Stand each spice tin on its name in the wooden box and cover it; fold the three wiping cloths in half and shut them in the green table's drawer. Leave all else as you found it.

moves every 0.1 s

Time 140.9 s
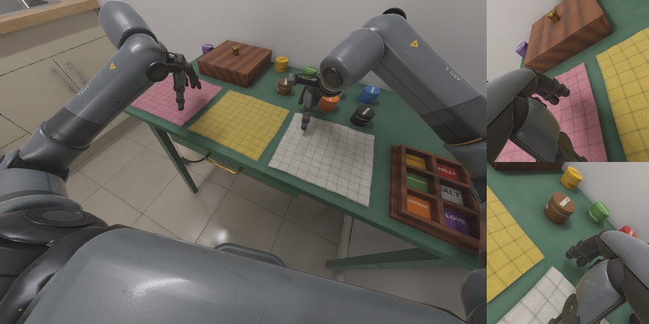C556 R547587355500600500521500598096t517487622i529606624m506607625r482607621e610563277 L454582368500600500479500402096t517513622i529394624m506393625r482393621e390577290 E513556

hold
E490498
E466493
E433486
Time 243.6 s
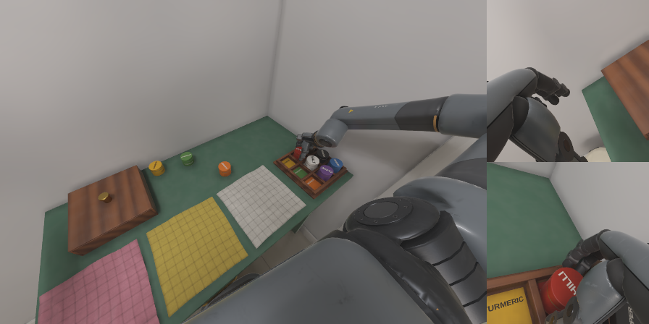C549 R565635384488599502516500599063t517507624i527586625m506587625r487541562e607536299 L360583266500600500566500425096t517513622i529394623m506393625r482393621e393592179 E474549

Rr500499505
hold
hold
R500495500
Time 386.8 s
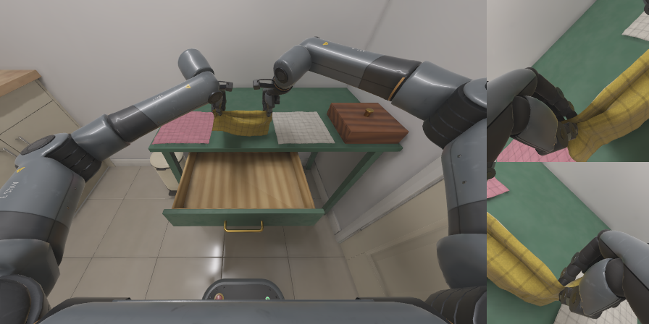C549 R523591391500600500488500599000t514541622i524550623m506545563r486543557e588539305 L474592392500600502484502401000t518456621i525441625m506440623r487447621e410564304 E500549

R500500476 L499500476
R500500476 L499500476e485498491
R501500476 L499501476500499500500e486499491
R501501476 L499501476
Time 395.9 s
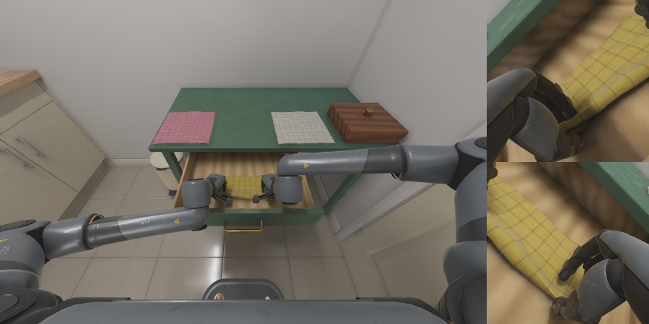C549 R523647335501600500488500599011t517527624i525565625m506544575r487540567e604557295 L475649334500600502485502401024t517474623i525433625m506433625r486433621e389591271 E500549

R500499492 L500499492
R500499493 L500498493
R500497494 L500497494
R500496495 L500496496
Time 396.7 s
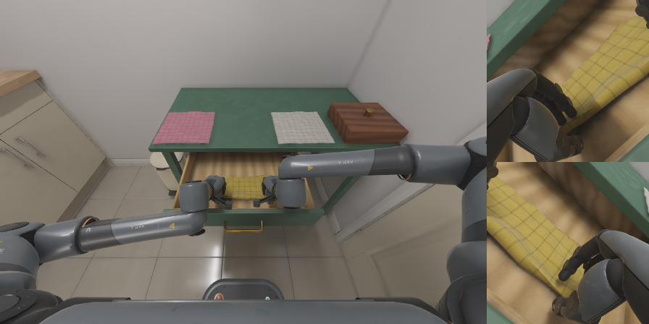C549 R523644331501600499488501599011t517527624i525565625m506544575r487540567e605555294 L475645331500600501485501401024t517474623i525433625m506433625r486433621e388590269 E500549

R499495500 L500495500
R500497500 L500496500
hold
R500499500
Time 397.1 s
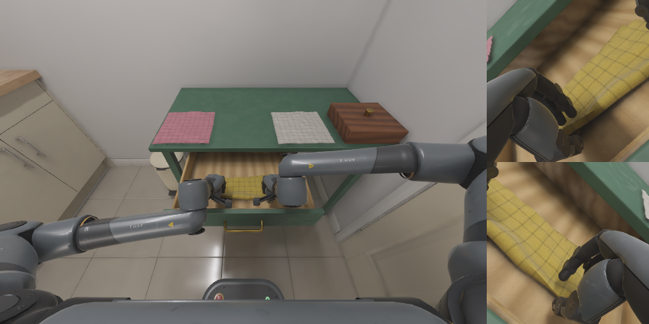C549 R523642331501600500488501599011t517527624i525565625m506544575r487540567e606554294 L475644331500600501485501401024t517474623i525433625m506433625r486433621e388589269 E500549

hold
hold
R500496502t500497500i500503500 L500496502t500503500i500497500m500497500r500497500
R500491504t500492500i501508500 L500491504t500509500i501491500m500491500r499491500
R500485507t500487500i501514500 L500485507t500514500i501486500m500486500r499488500
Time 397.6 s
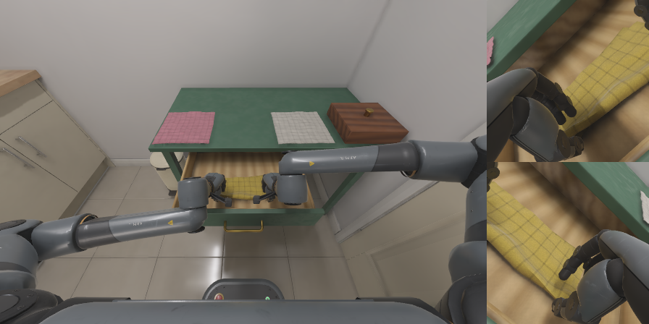C549 R523640332501600499488501599015t517524624i525568625m506544575r487540567e606553293 L475642332500600501485501401030t517476623i526430625m506430625r485430621e388589270 E500549

R500481510t500483500i502517500 L500481510t500517500i502483500m500483500r498483500
R500477513t500482500i502518500 L500477513t500518500i502483500m500482500r499484500e500488511
R500475515t500481500i502518500 L500475514t500519500i502482500m500482500r498482500
R500474516t500484500i501515500 L500474516t500515500i501487500m500486500r499486500
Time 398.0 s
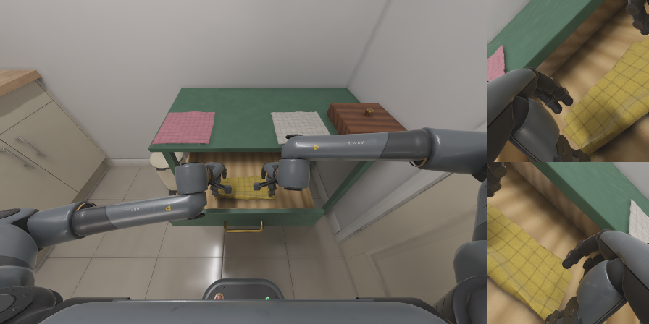C549 R523631337501600500488501599047t517504624i527590625m506544575r487540567e606548293 L475632337500600502485502401072t517497624i528409625m506408625r484410621e388584274 E500549

R500474517 L500475517i501492500r499490500
R500474518 L500475518
R500476518 L500475518
R500476519 L500476519
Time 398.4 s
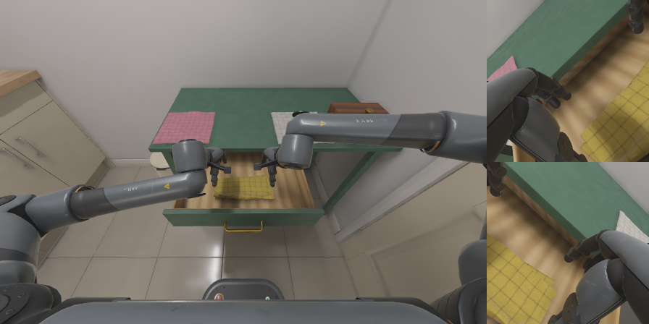C549 R523619345501600499487501599062t517493624i528599625m506544575r487540567e606543292 L475621345501600501485501401090t516507624i528400625m506400625r483400621e389580280 E500549

R500477519e497489501 L500477519
R500480520e496490502 L500480520
R500482523 L500482522
R500486525 L500486525500500501500e508492513
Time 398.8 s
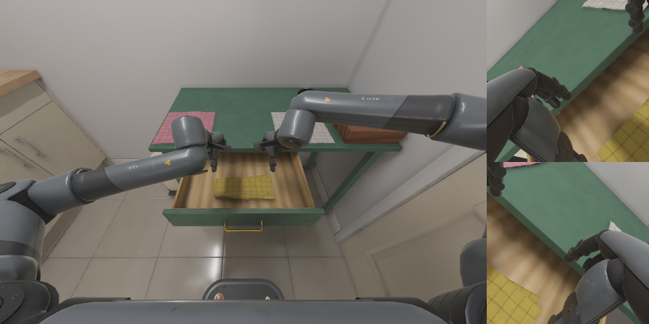C549 R523610354501600499488501599062t517493624i528599625m506544575r487540567e604539293 L475612354501600501485501401090t516507624i528400625m506400625r483400621e392576285 E500549

R500489527 L501489527e509491514
R499492529 L501492529
R499494530 L500494530
R500494530 L500494530
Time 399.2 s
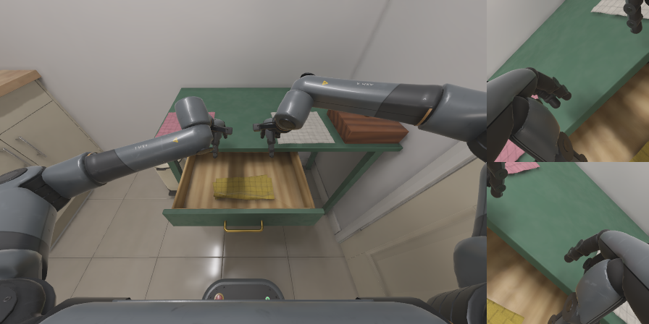C549 R523606367501600499487501599062t517493624i528599625m506544575r487540567e600540297 L475608367500600501485501401090t516507624i528400625m506400625r483400621e397573291 E500549

R500495530 L500495529
R500495530 L500495530
R500495530 L500495531
R500495530 L500495530
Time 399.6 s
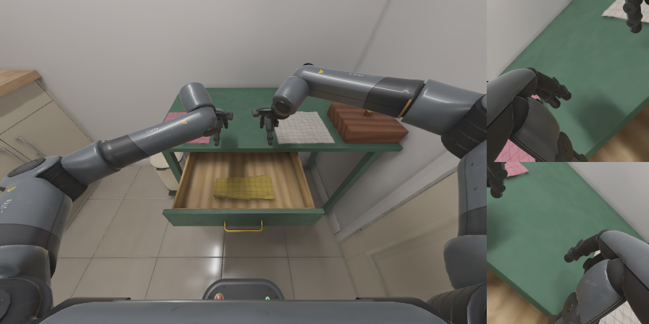C549 R523604380501600499488501599062t517493624i528599625m506544575r487540567e595541302 L474606380500600501485501401090t516507624i528400625m506400625r483400621e403572297 E500549

R500495529 L501495529
R500495526 L500495526
R500495523 L500495522
R500496517 L500496517
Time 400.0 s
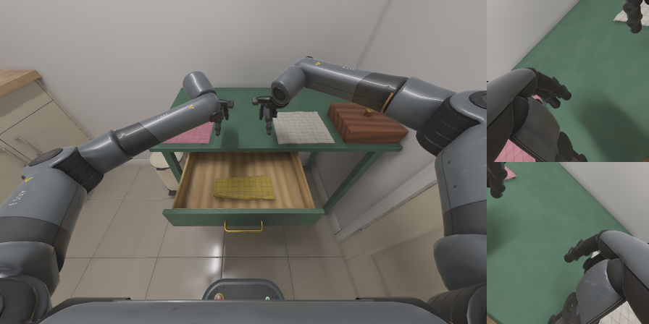C549 R522602392500600499488501599062t517493624i528599625m506544575r487540567e588543306 L474604392500600501485501401090t516507624i528400625m506400625r483400621e409570302 E500549

R500498512 L500498512e506494505
R500499506 L500499506
hold
hold
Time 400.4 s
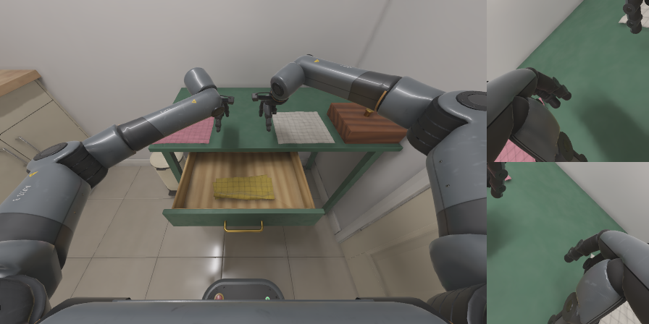C549 R522601395501600499488501599062t517493624i528599625m506544575r487540567e586544307 L474603395500600501485502401090t516507624i528400625m506400625r483400621e411569303 E500549

hold
hold
Lt500501500i500499500m500506499r500502500
Lt500503499i500497499m500528493r502519498
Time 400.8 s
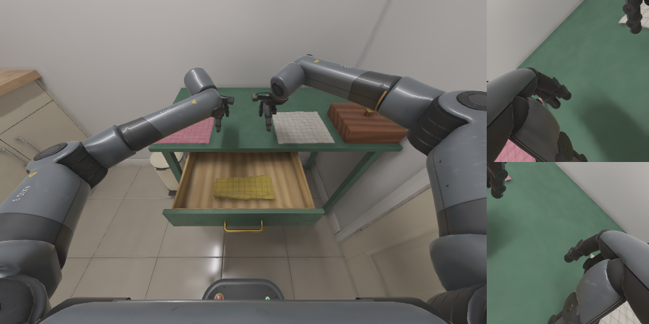C549 R522601395500600499488501599062t517493624i528599625m506544575r487540567e586544307 L474603395501600502485502401089t516507624i528400625m506404624r483401621e411569303 E500549

Lt500505499i500496499m500549473r504546485
Lt501505499i501495499m500547458r504554460
Lm500527462r502539448
Lm500509478
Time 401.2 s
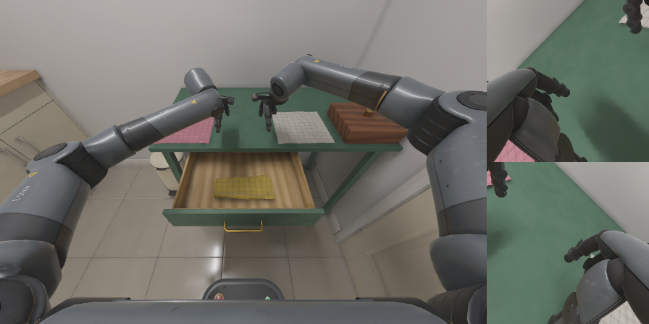C549 R522601395500600499488501599062t517493624i528599625m506544575r487540567e586544307 L474603395501600502485502401071t517512622i529394624m506455582r487459577e411569303 E500549

Lm500503492
Lt500501500m500501494
Lm500500496
hold
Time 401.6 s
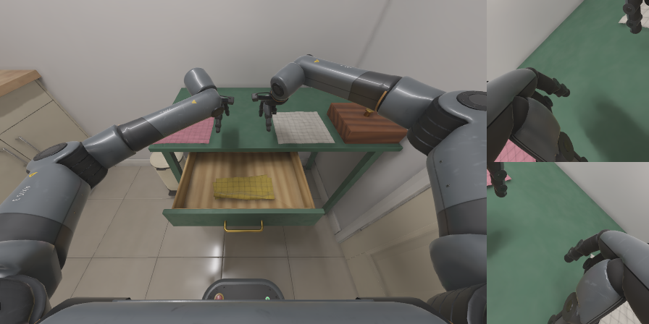C549 R522601395500600499488501599062t517493624i528599625m506544575r487540567e586544307 L474603395501600502485502401071t517513622i529394624m506456575r487460567e411569303 E500549

R500500499t500502500i500498500 L500500499t500497501i500503501
R500501494t500508500i499492500 L500501494t500492502i499508502
R501501488t500511500i499489500 L499502488t500488501i499511501
R502502480t500510500i499489500 L498502480t500490501i499512500
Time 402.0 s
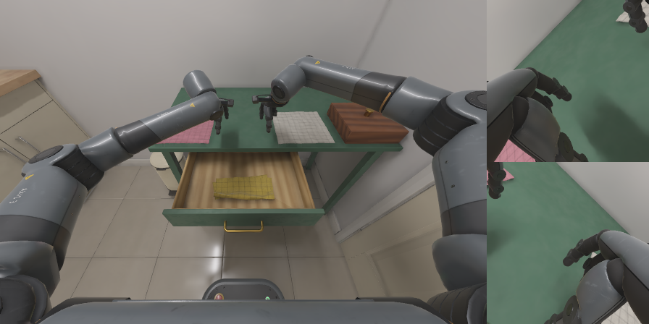C549 R523602391500600499488501599048t517502624i527590625m506544575r487540567e588544306 L474604391500600502485502401057t517503624i528404625m506456575r487460567e409569302 E500549

R502504473t500509500i499490500 L498503473t499489500i499510500
R503505467t500510500i499489500 L497505467t499488500i499511500
R503505464t500510500i499490500 L497505464t500488500i499512500
R503505462t500508500i499490500 L497505462t500489500i499511500
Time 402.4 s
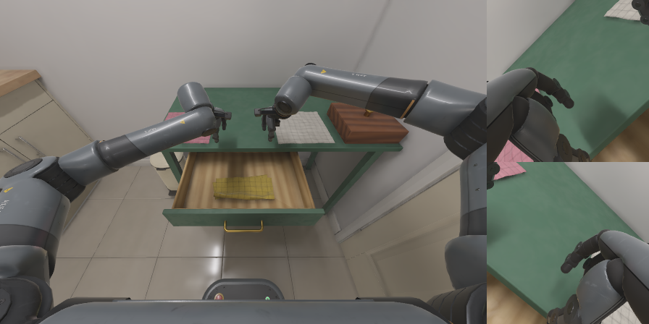C549 R524604377500600500488500599031t517513624i526577625m506544575r487540567e596541300 L473606377500600502485502401036t517490624i527418625m506456575r487460567e401572296 E500549

R503505462t500507500i500494500 L497506462t500490500i499511500
R503505462t500497499i500497499 L497506463t500491500i500505500e482500483
R502507462t500507499i499488498m500500498r500500498 L497507463i499505500
R502511465t500502500i500499500m500500501r500500501 L498510465t500498500i499507499m500500499r500500499
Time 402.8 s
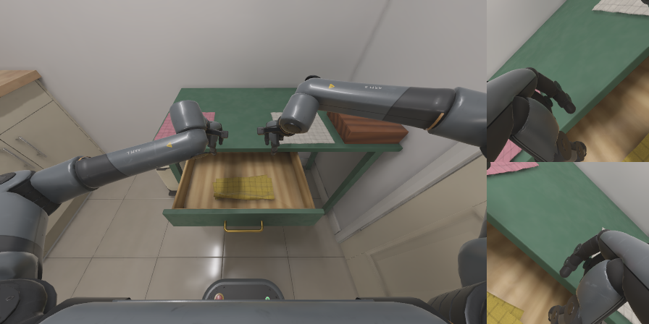C549 R525607360500600500488500599022t517518623i525568624m506544574r487540566e604540294 L472609360500600502485502401023t517481624i526426625m506456575r487460567e393573288 E500549

R502515468t500504500m500500501r500500501 L499515468t500501500i500502500m500500499
R501521472t500501500m500500501r500500501 L499521472t500498499i500503499m500501500
R501527475t500501500e505504496 L499527475t500498500i500498500m500500501
R500530477i500501500 L500530477r500500501
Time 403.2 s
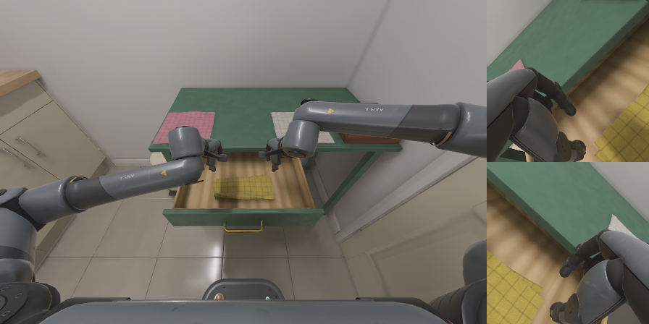C549 R526617348500600500488500599021t517520624i526572625m506544575r487540567e607541291 L472619348500600502485502401020t517480623i526429625m506457575r487460566e389577280 E500549

R500530478 L500530478
R500528480 L500527480500500499500
R500524483 L500524483
R500517487 L500518487
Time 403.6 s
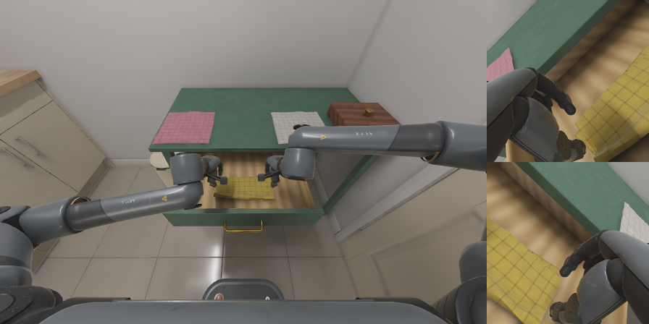C549 R526629340500600500488501599021t517520624i526572625m506544575r487540567e608545291 L472631340500600502485502401020t517479624i526428625m506456575r487460567e387583274 E500549

R500512491 L500512491
R500507495 L500506496e499499499
hold
L500500500
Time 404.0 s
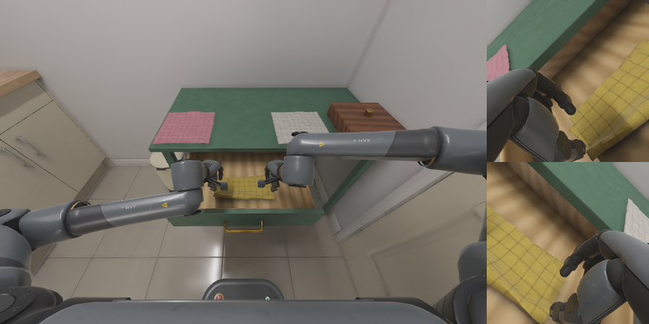C549 R526631338501600499488501599021t517520624i526572625m506544575r487540567e608547291 L472633338500600502485502401020t517479624i526428625m506456575r487460567e386583273 E500549

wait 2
R500501500t500505500i500495500 L500501501t500495500i500504500
R500502499 L500503501
R500504498t500505500i500494500 L500505502t500495500i500504500
R500506498t500505500i500494500 L500506503t500495500i500504500
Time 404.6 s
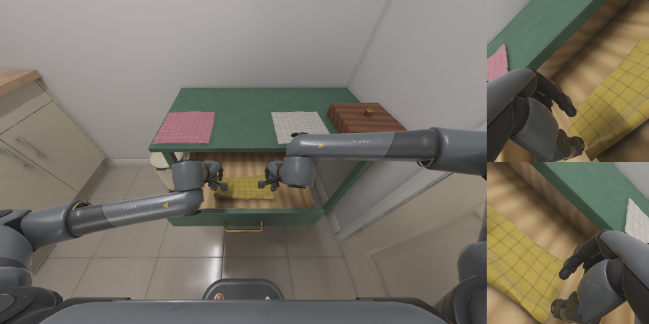C549 R526632338501600499488501599014t517525624i525567625m506544575r487540567e608548291 L472634338500600502485502401014t517475624i525432625m506456575r487460567e387584273 E500549

R500508497t500504500i500494500 L500507503t500496500i500504500
R500508497t500504500i500494500 L501508503t500496500i500504500
R501508497t500504500i500494500 L501509504t500495500i500504500
R501509497t500504500i500494500 L500509504t500495500i500504500
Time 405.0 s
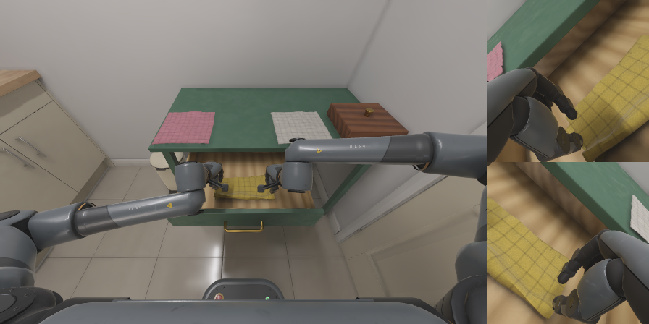C549 R526636336501600499488501599006t517529624i525560625m506544575r487540567e608549291 L472638340500600502485502401007t517470624i525436625m506456575r487460567e388586273 E500549

R500509496t500505500i500494500 L500509504t500495500i500504500
R500508496t500505500i500494500 L500509504t500495500i500504500
R500508497t500505500i500494500 L500509503t500495500i500504500
R500509497t500505500 L501509503t500495500i500505500
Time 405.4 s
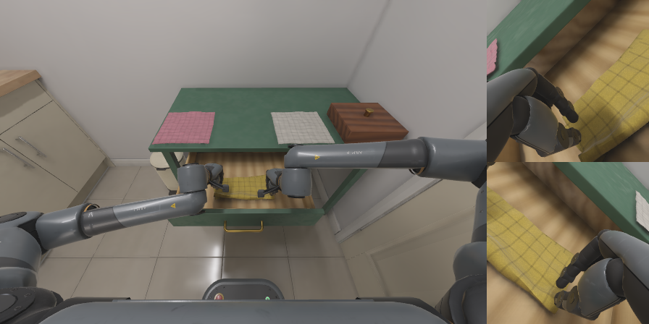C549 R526640335501600499488501599000t517535624i524554626m506544575r487540567e607552292 L472642342500600501485502401000t517464624i525441625m506456575r487460567e389587273 E500549

R500509498t500505500i500497499 L501508503t500495500i500505500
R500509499t500505500 L500509502t500495500i500505500
R500509499t500501499i500498499 L500509501i500505500
R500509499t500507497i499491497m500500499r500500499 L500509500t500496499i500504499m500500499r500500499
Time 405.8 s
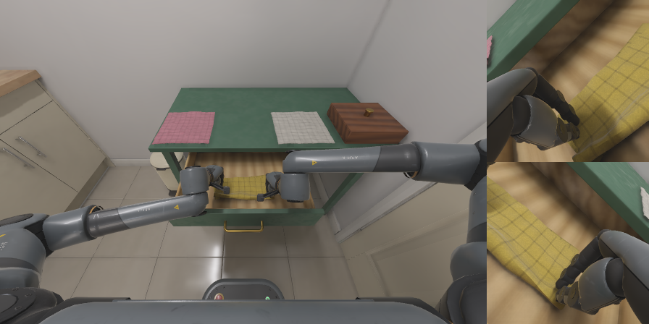C549 R526644334501600499488501599000t517539624i524552625m506544575r487540567e607554292 L472646343500600502485502401000t517459624i524446625m506456575r487460567e390589273 E500549

R500508499t502515494i499483493m500500497r500500497 L500509500t501487495i499513495m500500497r500500498
R500507500t502518493i499482491 L500508500r500500497
R500505500t501509497i499491496m500500497r500500497 L500505500t501494498i500506498m500500497r500500497
R500503500t502502499i500498499m500500497r500500497 L500503500t502497499i500504499m500500497r500500497
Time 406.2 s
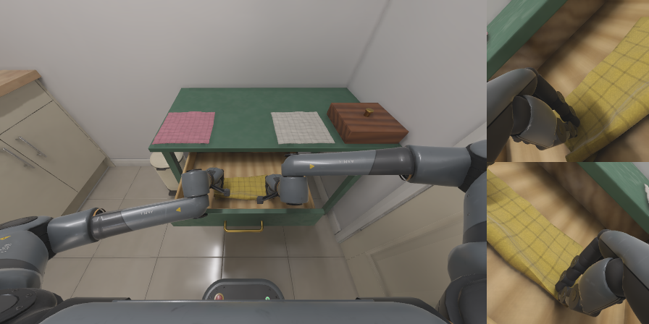C549 R526647334501600499488501599000t515541623i524548624m506544572r487540564e606556293 L472649343500600502485502401000t516457623i524448625m506456572r487460564e391591272 E500549

Rt502501500i500499500m500500497r500500497 L500502500t502497499m500500497r500500497
Rt503510496i499489495m500500497r500500497 Lt501497499i500504499m500500497
Rt503520492i498479489m500500497r500501498 Lr500499498
Rt504525489i498475486m500500497r500501498 Lr500499499
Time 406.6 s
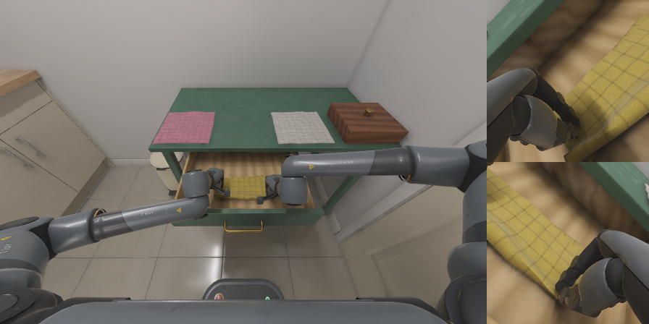C549 R526647334501600499488501599000t515541622i524548624m506544568r487541560e606556293 L472650343500600502485502401000t516458623i524448625m506456569r487460561e391591272 E500549

Rt505523490i498477487m500500497r500501498 Lr500499500
Rm500500497r500501498 Lt501497499i500503499
Ri499484490r500501498 Lm500500501
R500501501t507515493i499486491m500501498r500501498 L499499498
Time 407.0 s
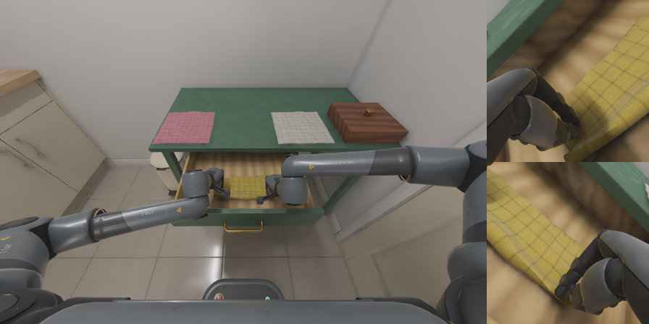C549 R526647334501600499488501599000t512548620i523540620m506544565r487542558e606556293 L472650343500600502485502401000t516458624i524448625m506456569r487459561e391591272 E500549

R500501502 L499500495
R500500503 L499500494
R499500503i499487492m500500499 L499500494
R499500503 L499500494t501494498i500504498
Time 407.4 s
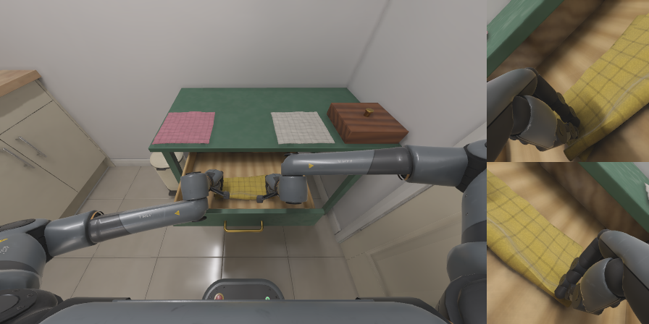C549 R526647336501600499488501599000t512549619i523539620m506545564r486543557e606556293 L472650340500600502485502401000t516458624i524448625m506456569r487459561e390591271 E500549

R499500503 L499500493t502485494i499514493
R499500503 L499500493t504476490i498522488m500500498r500500499
R499500503 L499500494t505474489i498524487m500500497r500500497e497497498
R499500504 L499500494e497496499
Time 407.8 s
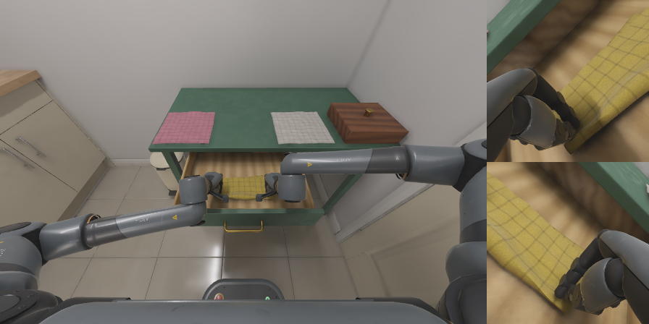C549 R526648337501600499488501599000t512549619i523539620m506545563r486543557e605557294 L472650338500600502485502401000t513453622i524451624m506456568r487459560e389591270 E500549

R500500504t507513494i499488492 L499500494m500500497r500499497
R500500503t505506498i499495498m500500497r500501498 L499501493t507481491m500500497
R500500503t504499501i500502502 L499500493i499516490m500500497
R499500502t503494502i500507503m500500498 Lr500499499
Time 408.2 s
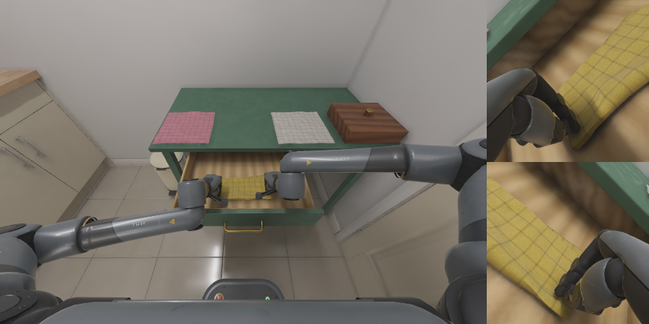C549 R525648338501600499488501599000t512548620i523541621m506545561r486543555e605557294 L471650335500600502485502401000t512450621i523457621m506454566r487458557e388590268 E500549

Rt503494503i501507503m500499504r500499503 L500500499m500500498
Rt503497501i500505502m500499507r500498505 Li499514492
Rr500498505
Rt502498501m500500504r500499503 Lm500501498
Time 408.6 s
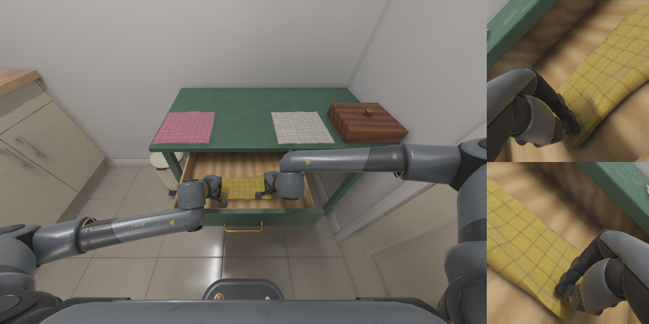C549 R525648339501600499488501599000t512546620i523543622m506544567r487542559e605557294 L471650334500600502485502401000t512449620i523458621m506453566r486457557e387590268 E500549

R500501500t502497501i500505502
Rr500500501 L500500500
R500501500t502497501 L500501500
R500501500t501497501
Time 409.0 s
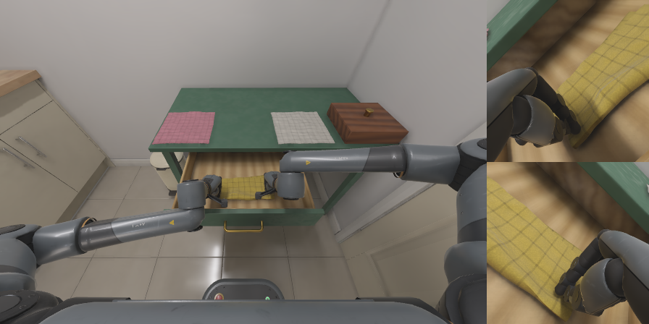C549 R525648339501600499488501599000t511546620i523544622m506544568r487541561e605557294 L471650334500600502485502401000t512449620i523458621m506453566r486457557e387590268 E500549

L500501500
R500501500t501496501i501506502m500500501r500500501 L500501500
Rm500499502 L500502499
R500501500i501505502
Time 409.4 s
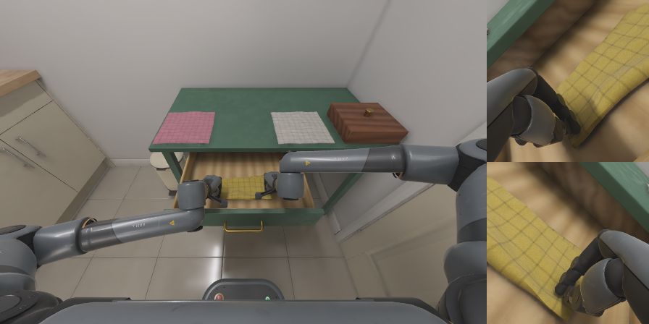C549 R525648339501600499488501599000t511546620i523544622m506544569r487541562e604557295 L471651334500600502485502401000t512449620i523458621m506453566r486457557e388590268 E500549

Rt501497501m500500501 L500501500
R500501499m500500499
Rt500496501 L500501500
R500501500m500500499r500500499
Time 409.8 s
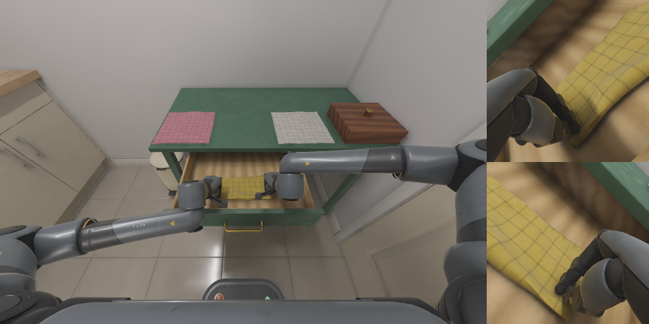C549 R525649339501600499488501599000t511546620i523544623m506544569r487541562e604557295 L471651334500600502485502401000t512449620i523458621m506453566r486457557e388591268 E500549

R500501500 L500501500
R500501500t502503499i500497499 L500501500
R500501500t504513495i499486493m500500499 L500501500
Rt506520492i498479488m500500498r500500498 L500501500
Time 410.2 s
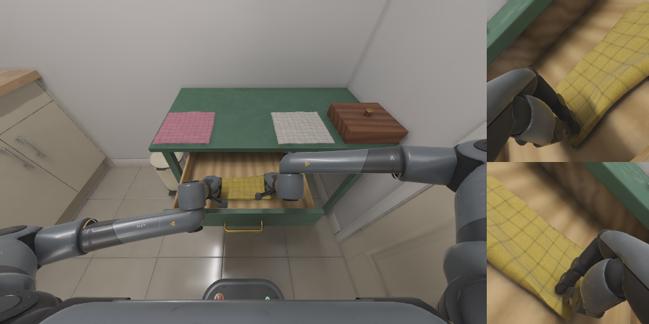C549 R525649339501600499488501599000t510546620i523543622m506544569r487541561e604558295 L471651334500600502485502401000t512449620i523458621m506453566r486457557e388591268 E500549

R500501501t506518492m500500497r500500497 L500501499
R500501502t506515494m500500497 L500501498
R500501502t507513494m500500497r500501498 L500501497
R500501502t507513495i499490493m500500497 L499501497
